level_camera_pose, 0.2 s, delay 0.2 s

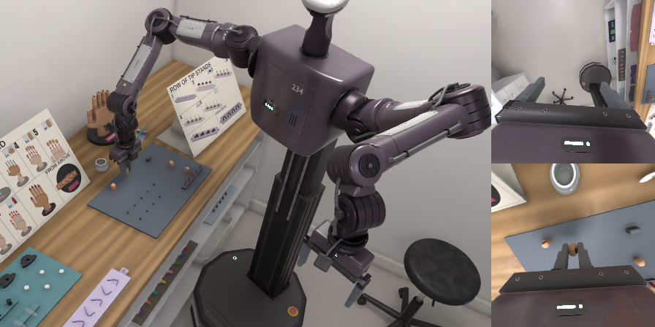R -252 1162 1191, 0 100 0, 55 0 84, 17. L 276 739 511, 0 100 0, -72 0 70, 110. Base. Camera 2064, 10 66 74, 99 -15 0
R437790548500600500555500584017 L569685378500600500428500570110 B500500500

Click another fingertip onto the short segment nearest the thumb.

R420773561500600500589500546000
